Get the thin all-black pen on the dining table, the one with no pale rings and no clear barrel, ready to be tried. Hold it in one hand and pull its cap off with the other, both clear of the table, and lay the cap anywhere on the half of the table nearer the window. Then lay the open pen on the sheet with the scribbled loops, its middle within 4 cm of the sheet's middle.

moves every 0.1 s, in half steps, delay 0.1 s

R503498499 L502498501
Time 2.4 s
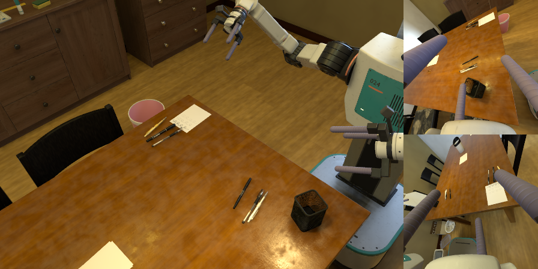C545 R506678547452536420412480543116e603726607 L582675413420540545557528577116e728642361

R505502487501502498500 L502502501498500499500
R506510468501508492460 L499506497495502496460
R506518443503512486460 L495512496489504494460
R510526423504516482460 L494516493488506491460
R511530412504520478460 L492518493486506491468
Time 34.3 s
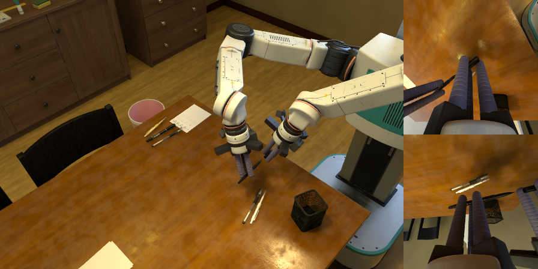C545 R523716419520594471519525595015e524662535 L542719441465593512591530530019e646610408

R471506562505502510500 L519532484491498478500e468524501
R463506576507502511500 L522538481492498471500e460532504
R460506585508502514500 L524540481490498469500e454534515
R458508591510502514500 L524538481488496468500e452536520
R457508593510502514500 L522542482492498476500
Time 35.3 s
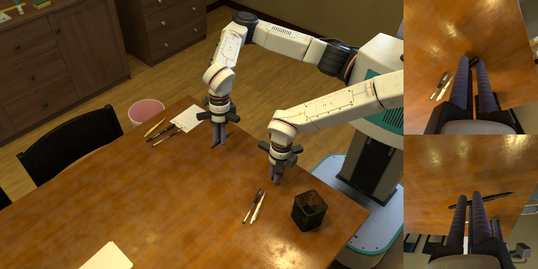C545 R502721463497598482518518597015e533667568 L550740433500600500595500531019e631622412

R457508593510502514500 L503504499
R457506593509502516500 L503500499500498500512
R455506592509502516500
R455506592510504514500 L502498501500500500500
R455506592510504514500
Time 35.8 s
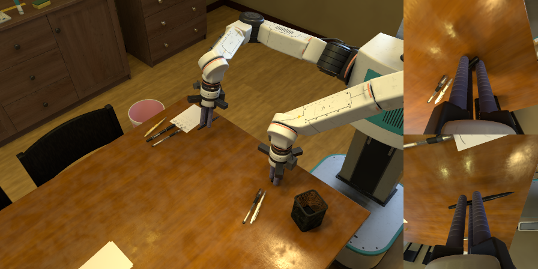C545 R489723489484598488518515597015e541676584 L550742433500600500595500532023e630623413

R456506590510502514500
R460504585510502514500
R466502575508502514500
R472502558507502511500
R480500542504502508500
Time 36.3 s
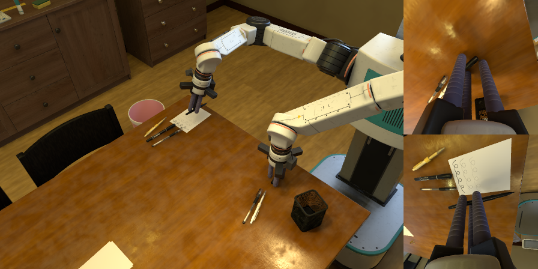C545 R477725512471596496519510598015e550686594 L550742433500600500595500532031e630623413

R490498522503502503500 L503498499
hold
hold
hold
R502506501500500494500 L504474500
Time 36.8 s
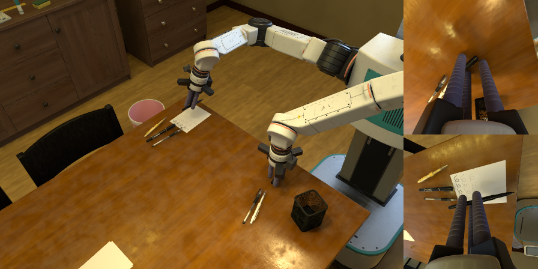C545 R474726518469595498519508598015e552687595 L550742433500600500595500532031e630623412

R500512500500500487500 L508450501e517482496
R500518500501500481500 L515436501500500504500e533468493
R500522500502500477500 L523428500500500511500e549454495
R500524500501500475500 L530424500499500521500e572440497
R500524500502500473500 L535424503498500529540e588436499
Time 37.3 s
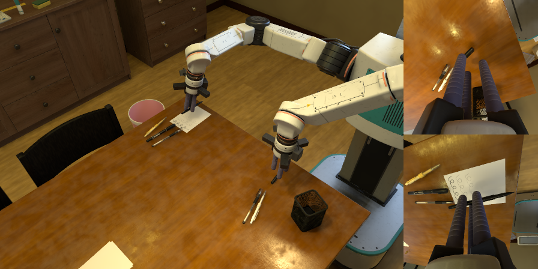C545 R473731518482598499520505598015e548684592 L553729433496600500595504532031e638615411

R497526501501500479500 L537424503500500530540
R497530501500500487500 L535428503499500525540
R497528501500500494500 L529442502499500521540
R499522502 L521458501499500515530
R502514501 L513478500
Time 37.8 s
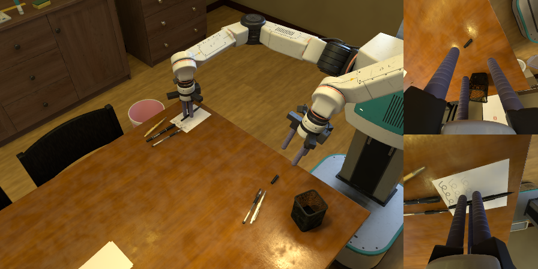C545 R472739518500600500521500598015e543679586 L562710434470595499590529531072e664599413

R500508500
L503498499
R503498499
hold
hold
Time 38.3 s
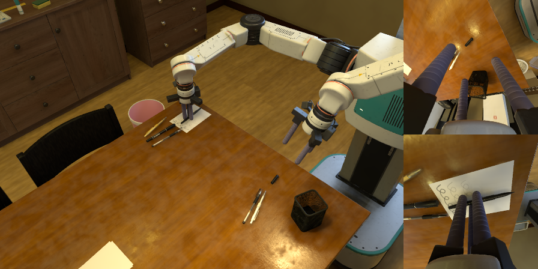C545 R472742518500600500521500598015e543679586 L563707434468595498590531531080e667598413

R502498501500500500512
hold
hold
hold
R502494501
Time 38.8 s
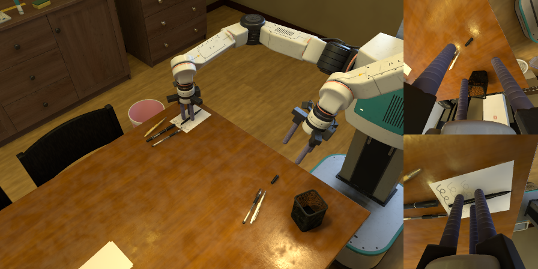C545 R472742518500600500521500598027e543679586 L563707434468595499590531531080e667598413

R504474500
R506452500499500502500
R515434501500500506500
R525426501500500511500
R532422501499500519500
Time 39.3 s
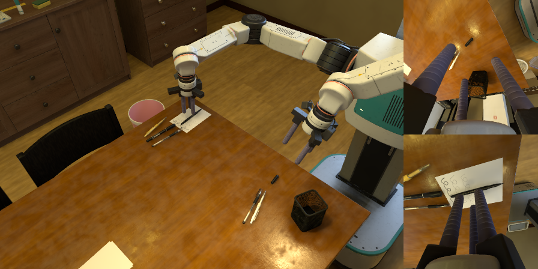C545 R474731518496600500521501598027e544680588 L563707434468595499590531531080e667598413

R533424502498498527540
R535426503498500529540
R535428503499500525540
R529440502501500520539
R522458500501500513500e509500510
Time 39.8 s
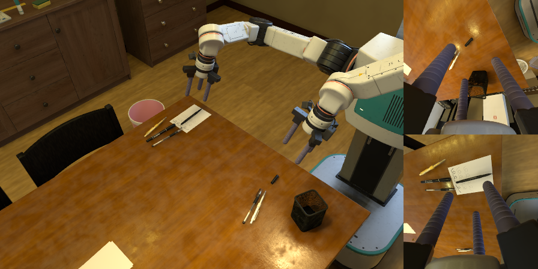C545 R483710519472596498519508598067e552687595 L563707434468595499590531531080e667598413

R513478500500500506500
hold
hold
hold
R503496499
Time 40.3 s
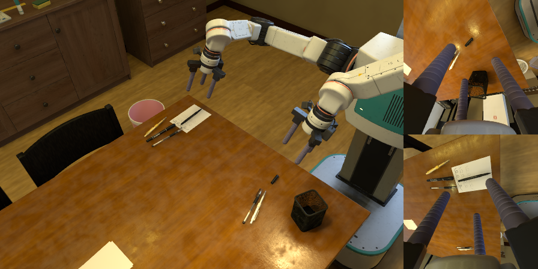C545 R485707519468595498519509598080e553687596 L563707434468595499590531531080e667597413

hold
hold
hold
hold
hold
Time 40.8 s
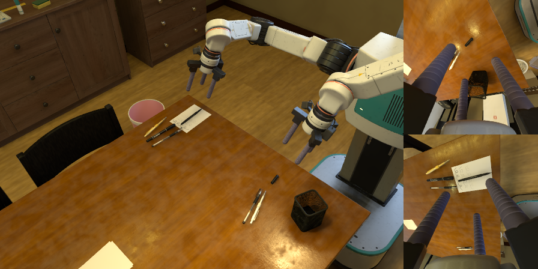C545 R485707519468595498519509598080e553687596 L563707434468595499590531531080e667597414

hold
hold
hold
hold
hold
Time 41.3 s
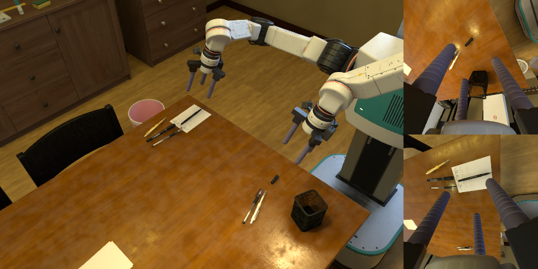C545 R485707519468595498519509598080e553687596 L563707434468595499590531531080e667597413

done
